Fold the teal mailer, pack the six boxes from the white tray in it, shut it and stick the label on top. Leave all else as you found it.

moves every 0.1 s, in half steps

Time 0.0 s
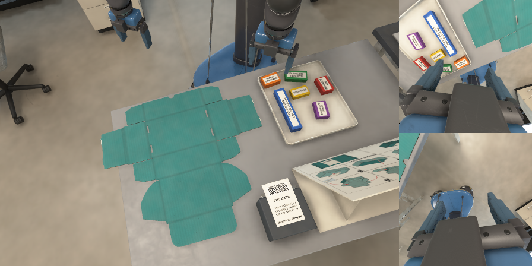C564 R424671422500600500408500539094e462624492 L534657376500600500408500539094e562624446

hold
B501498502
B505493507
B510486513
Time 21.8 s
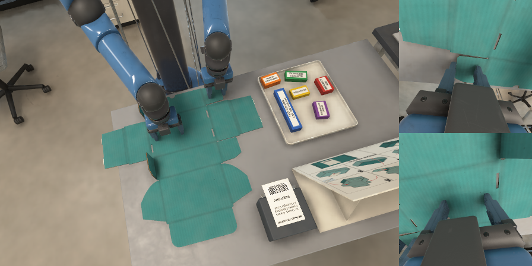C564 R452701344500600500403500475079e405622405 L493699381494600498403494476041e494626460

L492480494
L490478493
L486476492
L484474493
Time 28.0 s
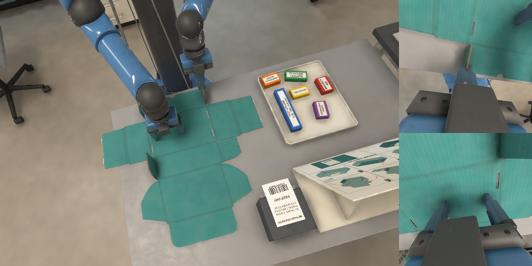C564 R452701344500600500403500475079e405622405 L481690384506597477403500476003e502623473

L505490485500500500497
L507480475503500499500
L508472462506500501500
L510468449507498503506
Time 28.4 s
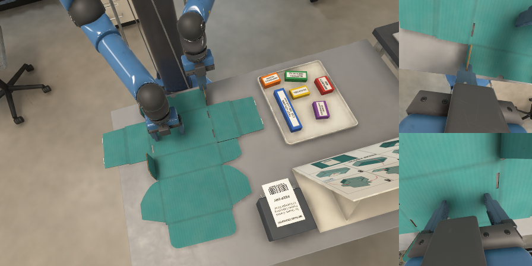C564 R453700343501600499403501477079e405622405 L482688381505598483403501477002e499625468

L510470439505496502500
L510476430505496502500
R493524510 L511488431507496503500
L511500432509498504506
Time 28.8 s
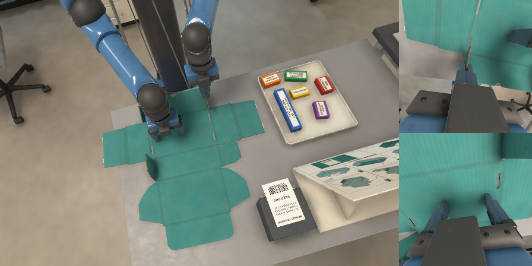C564 R453700342500600499403500477080e406622404 L485684370502600493403501477004e495627453

L512512435509496504500
L510522443510496502500
L508526453508498501500
L504524467504498502500
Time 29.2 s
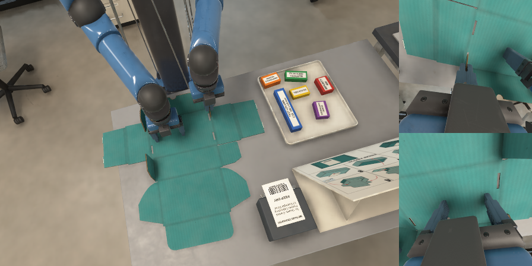C564 R453700342500600499403500477080e406622404 L487687359499600503403500477003e493626437

L503520479502498501536
L500516489
hold
hold
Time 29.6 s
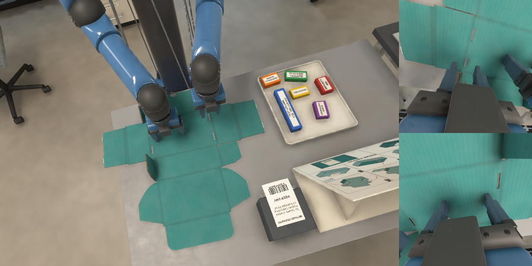C564 R453701342500600499403500477080e406622404 L488689357499600504403500477039e493626434

L501500494
L506496472
L513492447499498502500
L525492430497500503500
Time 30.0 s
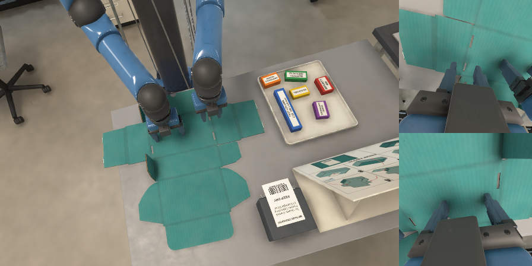C564 R453700342500600499403500477080e406622404 L489688351498600503403499476039e493625428

L538498425496500505500
L551512431
L560522439497500503500
L559532452497500503500
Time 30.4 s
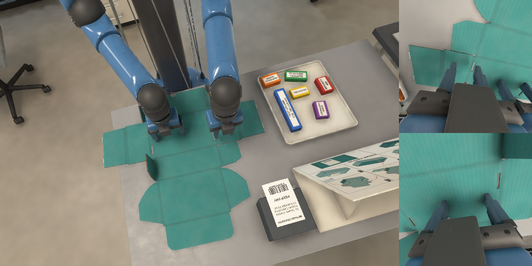C564 R453701342500600499403500477080e406622404 L500690336496600501403496476039e497620415

L550536461497500503500
L533538475497500503500
L517534486
L505522494
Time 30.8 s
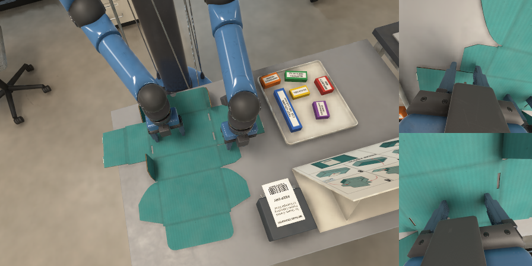C564 R453701342500600499403500477080e406622404 L508698331493600499403493476039e500616407

hold
hold
hold
hold
hold
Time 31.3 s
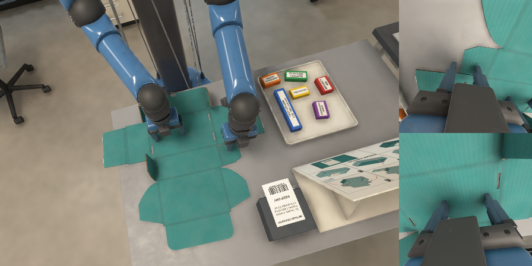C564 R453701342500600499403500477080e406622404 L508699330494600499403493476039e500616406

L500500500
hold
L498502499
hold
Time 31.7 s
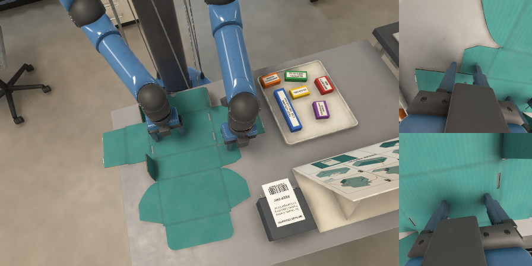C564 R453701342500600499403500477080e406622404 L508699331494600499403493476039e500616407

hold
hold
L498510484500504500500
L496516470500510500500
L494510473
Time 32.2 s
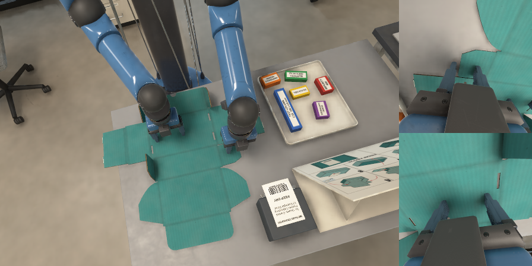C564 R453701342500600499403500477080e406622404 L507701328494600499402493480039e501614402

L492504488
L491504496
L493502497
L495498498
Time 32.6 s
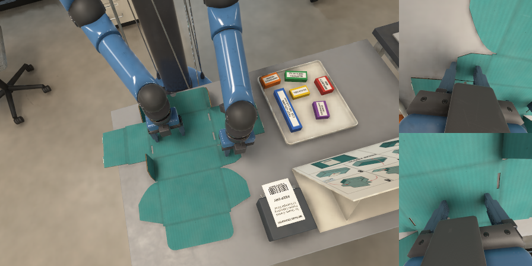C564 R453701342500600499403500477080e406622404 L506701326494600499402494480040e500613400

L495490498
L493484497
L493480497
L488478497
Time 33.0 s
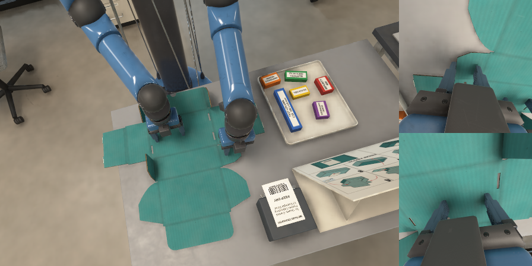C564 R453701342500600499403500477080e406622404 L506698326494600499402494480040e500614402

L486476496
L483476494
L480476495498500504500
L476478494498500510500
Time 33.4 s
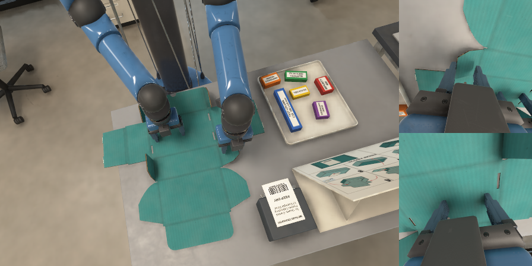C564 R453701342500600499403500477080e406622404 L503692326494600498402494480040e499615404

L475480493497500516500
L472482494497500521500
L468486492496500523500
L462492492495500520500
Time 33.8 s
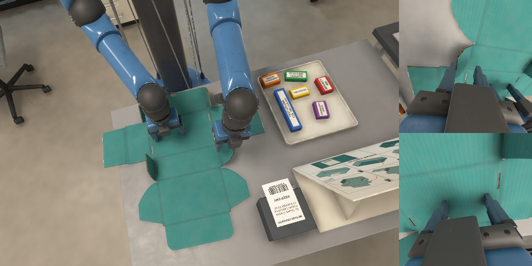C564 R453700342500600499403500477080e406622404 L499686325482598496404482480040e499615405

L456498491496500518500
L448510490498502519500
L444522488497502521500
L442534487495500520500
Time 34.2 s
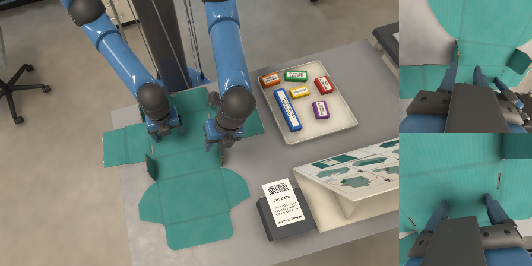C564 R453700342501600498403500476080e406622404 L489683323471595494406470481038e499615404

L448544488497500516500
L460556491498500510500
L464542488
L474532495
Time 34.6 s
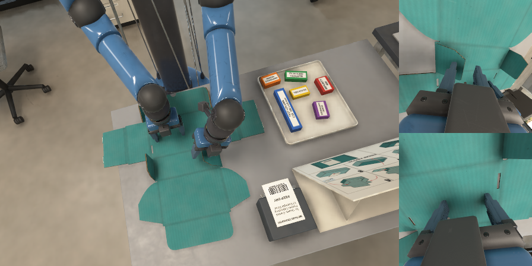C564 R453701343500600499403500476080e405622405 L479692321464593493409463481039e496614401

L484528497
L491524496
L495520496
L499512497
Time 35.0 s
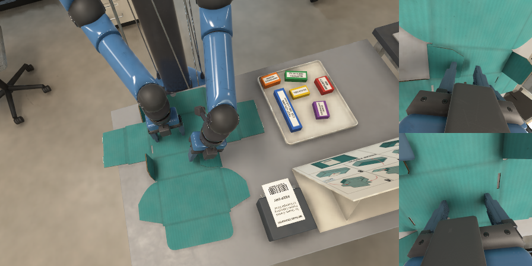C564 R453701343500600499403500476080e406622404 L477696321464593492409463482039e496612398

L501504498501500498500
L509478500502500490500
L521452503504500482500
L541452505505500478500
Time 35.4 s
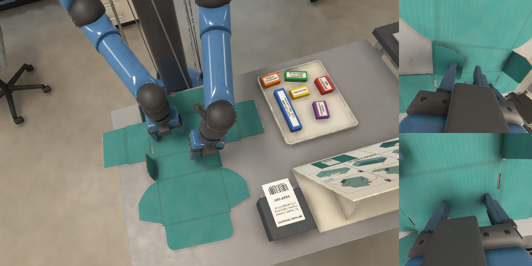C564 R453701343500600499403500476080e406622404 L479691321471595494407470481039e495614401

L559468509507500475500
L568486511506500472500
L565502507505500474496
L543512491505500480500
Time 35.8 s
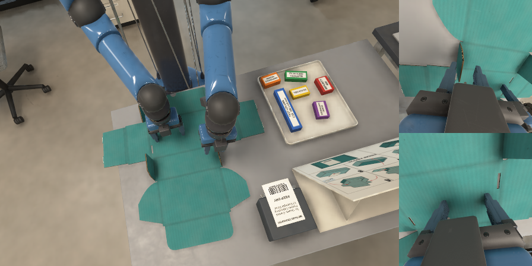C564 R453701343500600499403500476080e406622404 L492687323489599498403489480039e496615403

L522514475503500484500
L512514468502500486500
L509512471502500490496
L504506482
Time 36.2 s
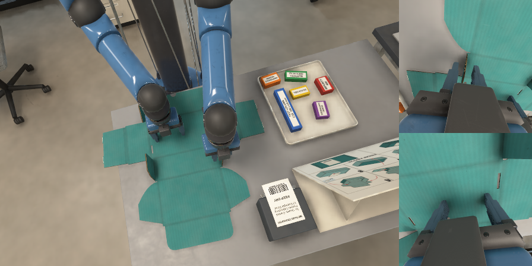C564 R453701343500600499403500476080e406622404 L496690318499600500402499480031e495609395

L501502494501500498497
hold
hold
hold
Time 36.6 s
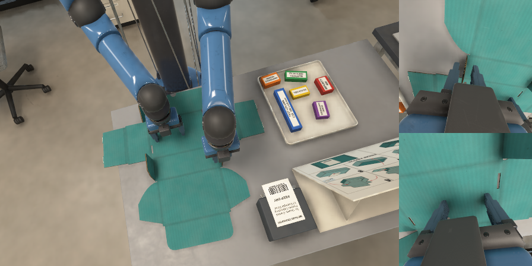C564 R453701343500600499403500476080e406622404 L496690318500600500402500480028e495608393

L500502500500500500497
hold
L501502498500500500497
hold
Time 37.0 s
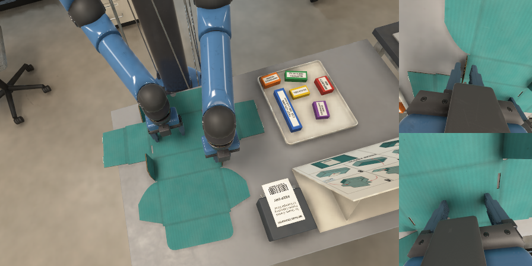C564 R453701343500600499403500476080e406622404 L496690318500600500402500480022e495609394

L499502497500500500497
hold
L501502498500500500497
L501502498
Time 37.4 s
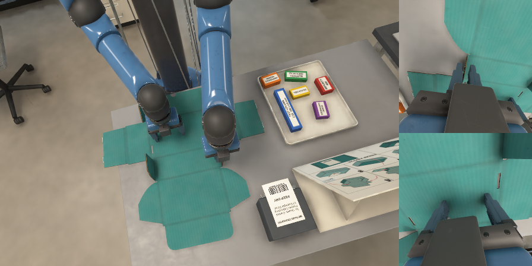C564 R453701343500600499403500476080e406622404 L496690318500600500402500480016e495609394

L501502498500500500497
hold
L501502498502500501497
hold
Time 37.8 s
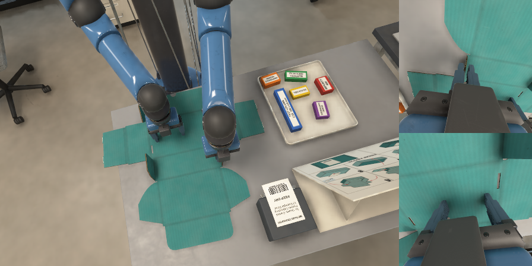C564 R453701343500600499403500476080e406622404 L496690318500600500402500480010e495608394

L499500497500500500497
hold
L501502498500500500497
L501502498
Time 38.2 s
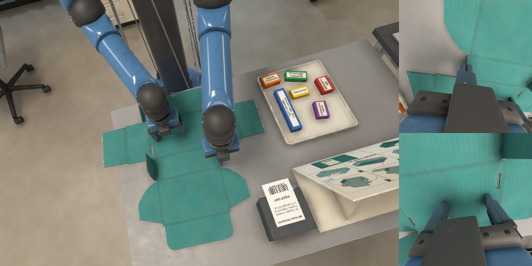C564 R453701343500600499403500476080e406622404 L496690318500600500402500480002e495609394

hold
L501498503
L501492507
L498484514496500498506
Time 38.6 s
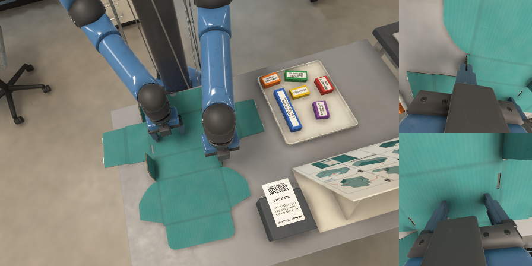C564 R453700343500600500403500475080e406622405 L496690319500600498402500480002e495610396

L496476524495502498500
L492472533496502498500
L490474542496502498506
L487478549494502499500
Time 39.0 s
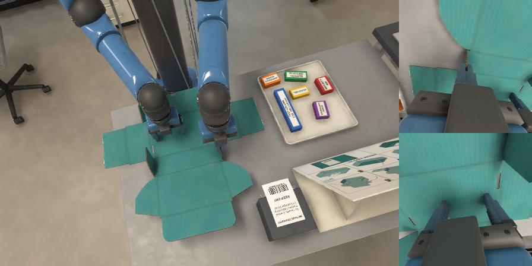C564 R453700343500600500403500474080e405622405 L495685326503599489402501479003e494618410

L485486553489504500506
L484496554487504499500
L486508555488504497500
L487518553490502498500
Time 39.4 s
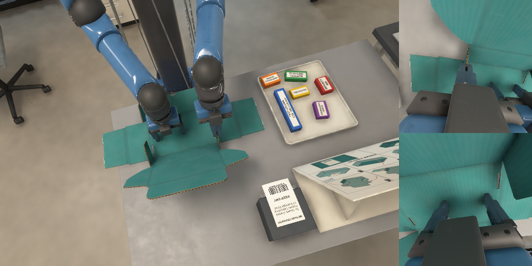C564 R453701343500600500403500474080e406622405 L493683336505597475402500479003e493624428

L487526549494502499500
L487532543495504498500
L491534535496504498500
L493532525500502500500
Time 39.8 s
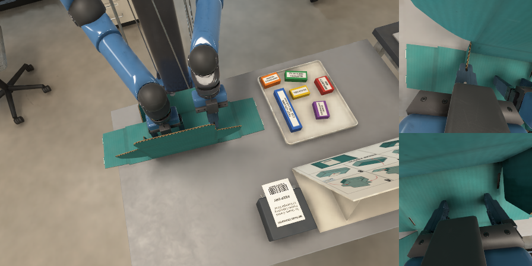C564 R453701343500600499403500474080e406622404 L491687344507595468402500479003e493626441

L494528517
L496522509
hold
hold
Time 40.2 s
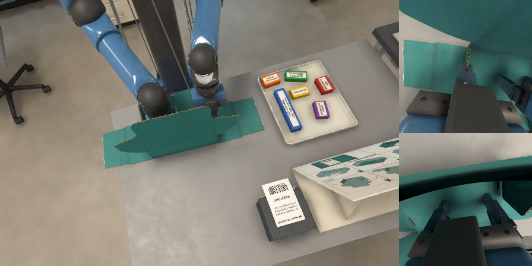C564 R453701343500600499403500474080e406622404 L491688346507595468402500480002e494627443

hold
L498518504
R492520503 L496522509
R492504503 L497520507
